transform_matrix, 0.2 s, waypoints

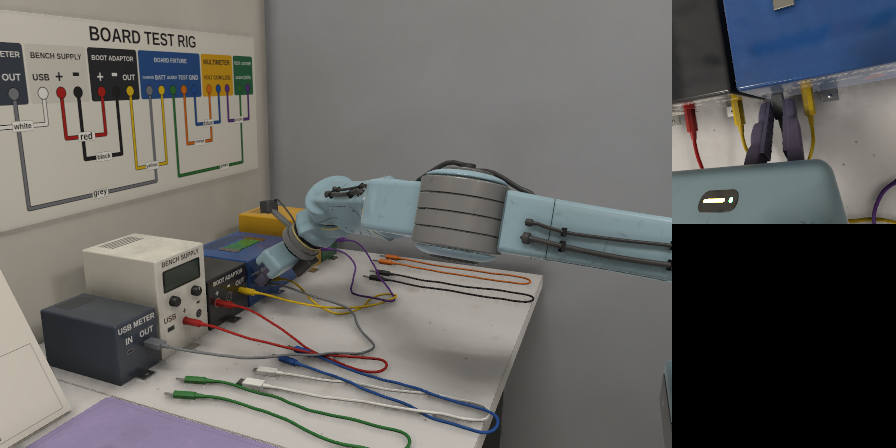R 814 -38 53, 69 1 -72, 1 -100 0, 11. Base. Camera 279 797 393, 42 -88 -24, -90 -43 0
matrix: 0.720 0.010 0.694 0.814 0.008 -1.000 0.006 -0.038 0.694 0.001 -0.720 0.053; gripper: 0.011
base: 0.000 0.000 0.000

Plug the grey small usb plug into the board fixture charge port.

matrix: 0.720 0.011 0.694 0.814 0.009 -1.000 0.006 -0.039 0.694 0.002 -0.720 0.053; gripper: 0.026
